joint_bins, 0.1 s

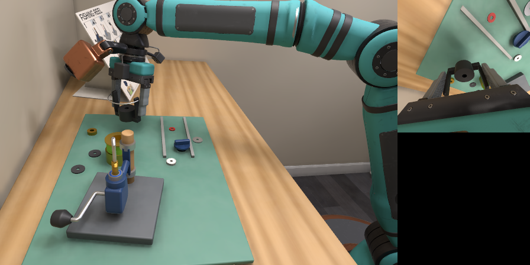R joints 44 23 73 12 85 -74, 683 -543 81, 14 15 -98, -48 87 7, 81. Base. Camera 881 82 408, -49 -70 -52, -85 51 11

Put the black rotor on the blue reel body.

126 127 126 125 130 145 175 128 128 128
